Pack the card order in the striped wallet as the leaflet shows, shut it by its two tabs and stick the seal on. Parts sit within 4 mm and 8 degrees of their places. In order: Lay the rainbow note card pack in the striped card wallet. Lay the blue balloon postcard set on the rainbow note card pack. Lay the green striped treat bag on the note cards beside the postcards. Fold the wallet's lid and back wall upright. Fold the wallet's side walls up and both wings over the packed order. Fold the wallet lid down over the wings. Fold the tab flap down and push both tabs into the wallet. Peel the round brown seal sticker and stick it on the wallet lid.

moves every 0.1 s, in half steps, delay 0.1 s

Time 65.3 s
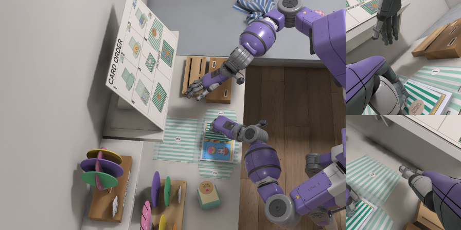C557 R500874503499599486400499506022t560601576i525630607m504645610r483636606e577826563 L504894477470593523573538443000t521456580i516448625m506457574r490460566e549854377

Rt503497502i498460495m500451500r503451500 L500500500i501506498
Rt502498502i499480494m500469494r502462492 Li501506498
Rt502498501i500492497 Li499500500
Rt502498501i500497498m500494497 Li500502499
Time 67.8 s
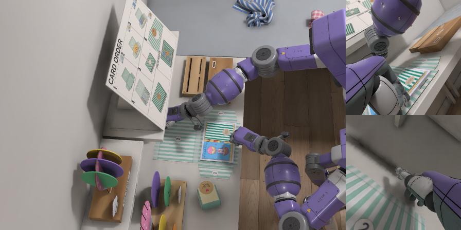C557 R449899485469595502405469506000t565596580i523580605m505584611r486579606e552842518 L522893463470593523573538443000t521456580i518454624m506457574r490460566e559854362

R502510500 L502518500
R502512500 L502520500
R502510500 L500516500
R502510500 L500512500
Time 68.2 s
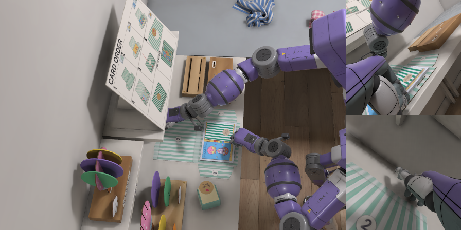C557 R450901485469595502405469506000t565596580i523580605m505584611r486579606e552843518 L523895463471593523573537443000t521456580i518454624m506457574r490460566e560856362

R502510500 L502512498
L502516498
R500506500 L500518498i500498501
R504506500 Li500497501
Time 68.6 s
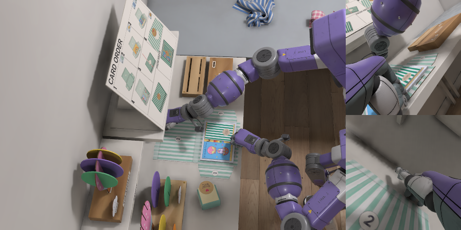C557 R450902485469595502405468506000t565596580i523580605m505585611r486579606e552844517 L523896463470592524572539443000t521456580i517454624m506457574r490460566e560856361

R508506499
R512506499 Li499497501
R512506499m501498501 L500518500i499496501
R512506499m501497501
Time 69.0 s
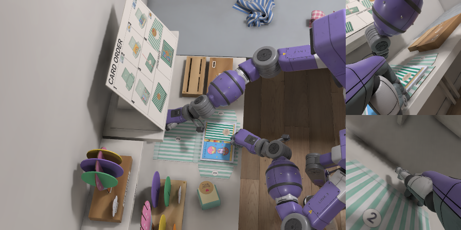C557 R452902485468595503405468506000t565596580i523580605m505587611r486579606e553844520 L523896463470592524572539443000t521456580i517453624m506457574r490460566e560856361

R510504499
R506500499m500493499 Li499496501
R502494500500498502500
R500486500499498506500m500490498
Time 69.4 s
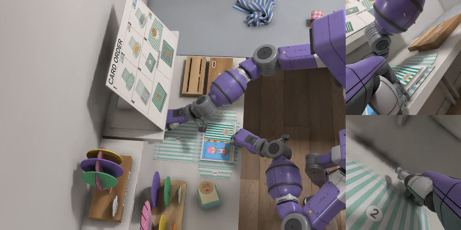C557 R453902485468595503405468506000t565596580i523580605m505590613r486579606e553845521 L523896463470592524572539443000t521456580i517454624m506457574r490460566e560856361

R502482500499500508500m500490497 Li499495502
R504478498501500510500m500489497e502494516
R506476497501500512500m500489496
R508472499499500512500m501488496
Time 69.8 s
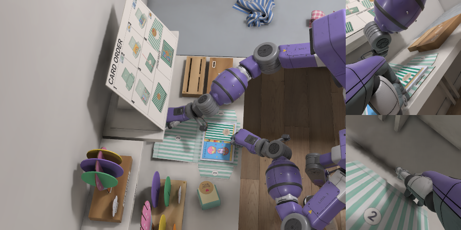C557 R453898485463593503407463505000t565596580i523580605m504588613r486579606e554844524 L523896463470592524572539443000t521456580i517453624m506457574r490460566e561856361

R512470499500500514500m501488495 Li499497501
R514468496502500516500m501487495 Li499496501
R518468496500500518500 Li499497501
R520470496500500518500m500486495 Li499495501
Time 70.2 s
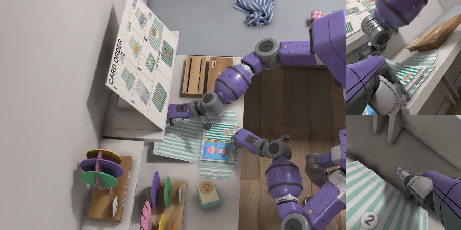C557 R454890485453588503412453505000t565596580i523580605m505588612r486579606e556844529 L523896463470592524572539443000t521456580i517453624m506457574r490460566e561856361

R524470495500500518500m500486494
R525474493500498518500e513504523
R526476495502498518500m501485494 Li499494502
R528480495502500516500 Li499495501
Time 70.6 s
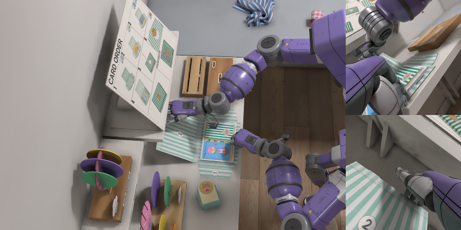C557 R457882484441581503419441505000t565596580i523580605m504587611r486579606e559845534 L523896463470592524572539443000t521456580i517454624m506457574r490460566e561856361

R526486495499500512500m501485495 Li499493502
R508494497 Li499494501
R488500499500500498500 Li499496501
R476502501501500494500 Li499495501
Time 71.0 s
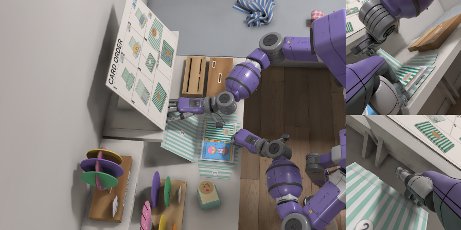C557 R460877484434575504425434504000t565596580i523580605m505582610r486579606e560845536 L523896463470592524572539443000t521456580i517452624m506457574r490460566e561856361

R476502501499500492500 Li499496502
R484502502m500494499
Rm500497499 Li499497502
Rm500507504 Li499497501
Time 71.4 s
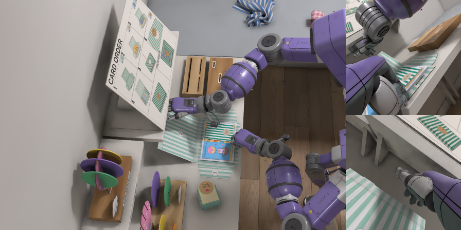C557 R456877484437578504422437505000t565596580i523580605m505572607r486579606e558844534 L523896463470592524572539443000t521456580i517452625m506457574r490460566e561856361

Rm500511504
Rm500510504
Rm500506501 Li499496501
R496504500
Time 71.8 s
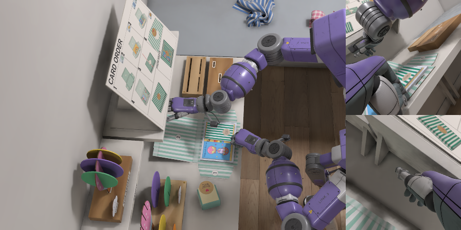C557 R456877484437578504422437505000t565596580i523580605m505582611r486579606e558844534 L523896463470592524572539443000t521456580i517452625m506457574r490460566e561856361

R494504501
Li499495502
hold
hold
